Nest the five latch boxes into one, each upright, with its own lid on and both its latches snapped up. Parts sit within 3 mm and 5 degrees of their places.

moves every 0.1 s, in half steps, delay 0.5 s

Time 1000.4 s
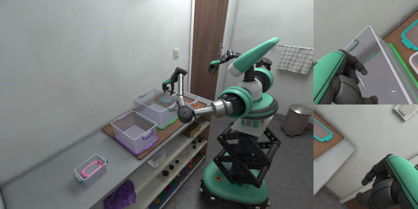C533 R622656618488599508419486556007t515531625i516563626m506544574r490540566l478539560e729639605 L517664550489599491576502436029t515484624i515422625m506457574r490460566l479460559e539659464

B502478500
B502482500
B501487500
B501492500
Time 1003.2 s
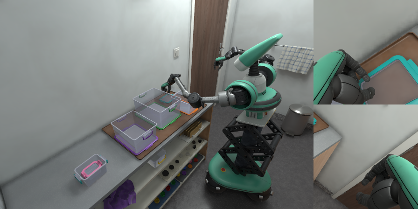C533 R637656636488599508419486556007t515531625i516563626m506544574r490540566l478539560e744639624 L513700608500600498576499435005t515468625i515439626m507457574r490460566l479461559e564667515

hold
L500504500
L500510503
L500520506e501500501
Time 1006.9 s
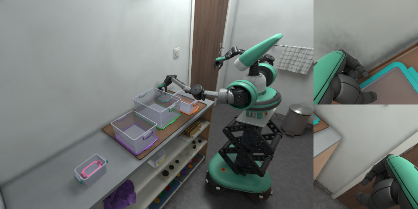C533 R637656636488599508419486556007t515531625i516563626m506544574r490540566l478539560e744638624 L506703617500600500577500436037t515487627i515414628m507457574r490460566l479461559e570658529

L509502492t500493501i500506502
L520506483t500489501i500511501
L534512469t500488501i500511501
L546514458t500491498i500511497
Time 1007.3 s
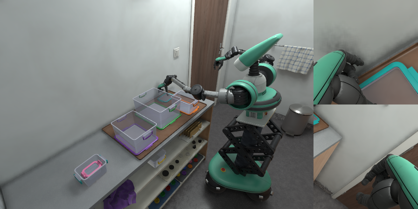C533 R637656636488599508419486556007t515531625i516563626m506544574r490540566l478539560e744638624 L506703617500600500577500436070t515510624i515395624m506457574r490460566l479461559e570658529

L553518451t500490493i500511490
L553516454500498497500t500488485i500513483e481534429
L543514464t501489484i501511485
L528510475t501491488i501510491
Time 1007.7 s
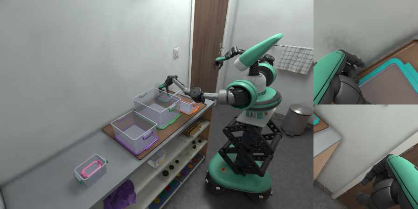C533 R637656636488599508419486556007t515531625i516563626m506544574r490540566l478539560e744638624 L510704614499600500577501436055t515501625i516405626m506457574r490460566l479461559e566665521

L514504489t501489495i501510498
Lt501490498i501505500
Lt500496499i500505500
hold
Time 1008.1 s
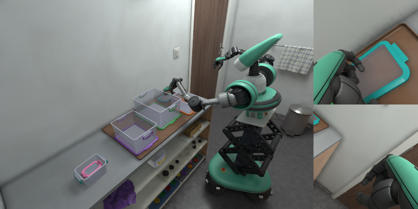C533 R637656636488599508419486556007t515531625i516563626m506544574r490540566l478539560e744639624 L520708604499600501577501437033t516487612i516421610m506457574r490460566l479461559e562673507

Lt500501500i500502500
Li500501500
Lt500497500
Lt500499499i500502499m500500499
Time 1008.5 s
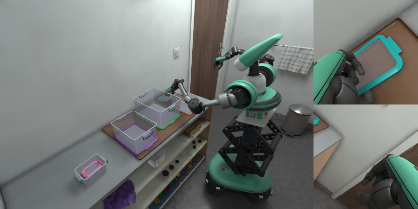C533 R637656636488599508419486556007t515531625i516563626m506544574r490540566l478539560e744639624 L522708603500600500578500437018t517476607i517430608m506457574r490460566l479461559e562674505

L499504501t500498500i500501500m499500500
L499510501t500499500i500502500
L500520503i500499500
L500526503i500499500
L499528501m501500500
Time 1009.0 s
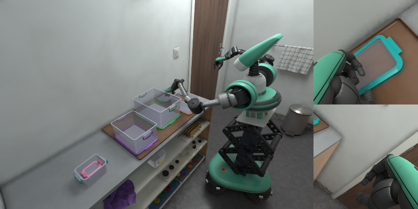C533 R637656636488599508419486556007t515531625i516563626m506544574r490540566l478539560e744639624 L522708603500600500577500437016t517476606i517432608m507457574r490460566l479461559e562674505

L500524500
L500516500
L499508499
hold
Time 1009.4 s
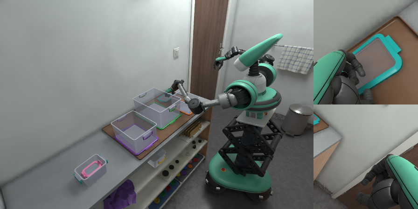C533 R637656636488599508419486556007t515531625i516563626m506544574r490540566l478539560e744639624 L521712603500600500577500437015t517474606i517432608m506457574r490460566l479461559e563675506

hold
Lt501497500i500502501
Lt501495500i500504501
hold
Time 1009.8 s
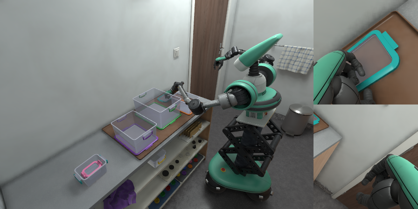C533 R637656636488599508419486556007t515531625i516563626m506544574r490540566l478539560e744639624 L521715604500600501577501437015t517474606i517432607m507457574r490460566l479461559e563676506

Li500504501
Lt499503500i500504501
hold
Lt500503500i501504501
Li500504501
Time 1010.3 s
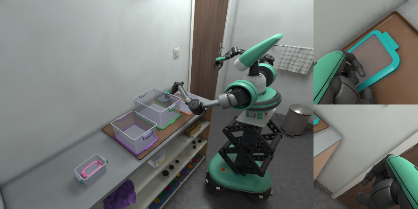C533 R637656636488599508419486556007t515531625i516563626m506544574r490540566l478539560e744639624 L521715604500600501577501437010t518471606i518436607m507457574r490460566l479461559e563676505

hold
Li500504501
Li500504501
hold
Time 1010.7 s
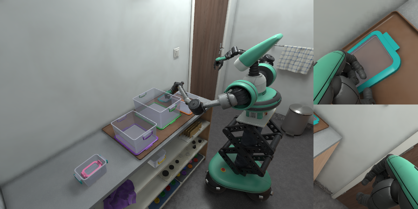C533 R637656636488599508419486556007t515531625i516563626m506544574r490540566l478539560e744639624 L521715604500600501577501437010t517473606i518441607m507457574r490460566l479461559e563676505

hold
Lt500497499i500499500r500500499
Lt500493498i500502499m500500497r500500497l500499498
Lt501492497i501504497l501500497
